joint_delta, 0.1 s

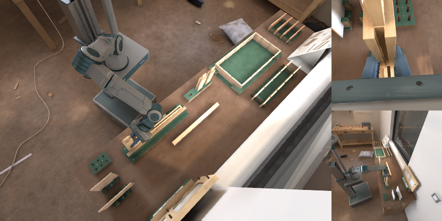R joints 61 51 58 95 91 -86 -55, 522 -378 154, -16 -71 -69, -98 21 1, 22. Torso joints 472. Base. Camera 740 -457 1041, -19 35 -92, 81 59 5

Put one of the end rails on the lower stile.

R495510490505491506513478 B500500500
